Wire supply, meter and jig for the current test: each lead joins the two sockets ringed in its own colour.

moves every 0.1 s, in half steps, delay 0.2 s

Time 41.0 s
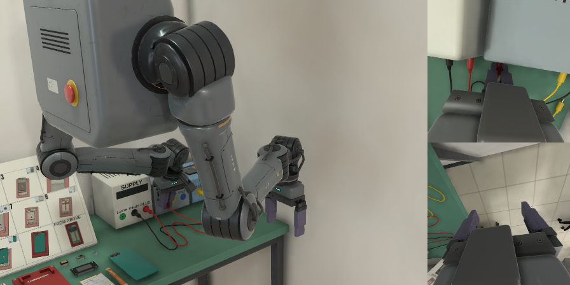C518 R544661572500600500561500421094e506609491 L455677647478593530580500560012e395609582

L490498513
L499498503503498503500
L501498497
L504498494501500502500
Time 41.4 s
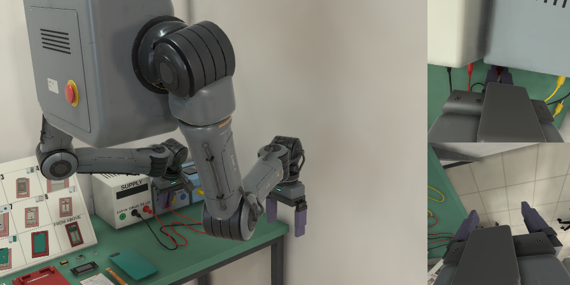C518 R544661573500600500561500421094e506610491 L455677647478593530580500560011e395609582

hold
hold
hold
L504498494500500500516
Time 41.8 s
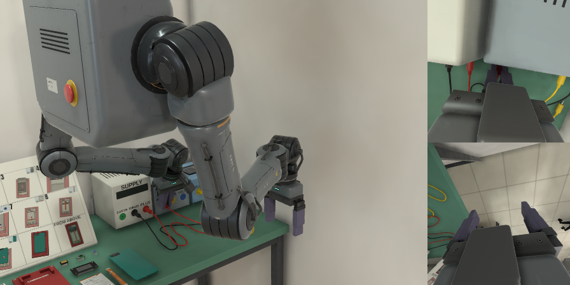C518 R543661574500600500561500421094e506609491 L455677647477592530580500560011e394608583

hold
hold
hold
L501500497
hold
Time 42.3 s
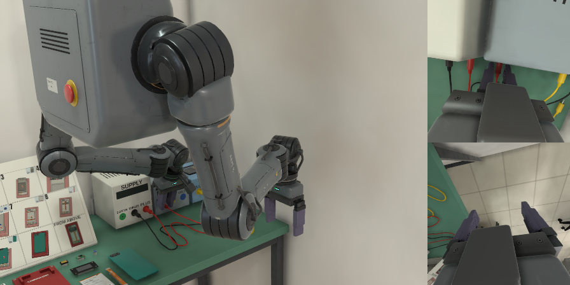C518 R543661573500600500561500421094e506609491 L456676646477593530580500560027e394608583

L503490497
L509470490
L529462492
L559470501500502500500
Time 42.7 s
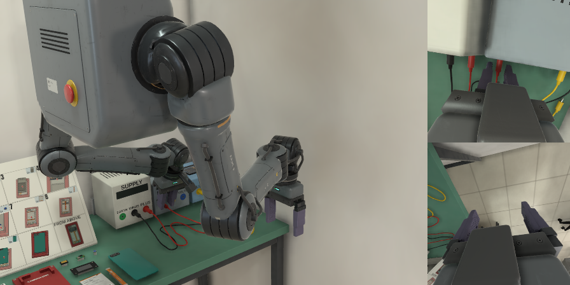C518 R543661573500600500561500421094e506609491 L457673645477593530580500560027e393608585

L584482510500504500500
L596494517500506500500
L599500519
L601500519499504498500
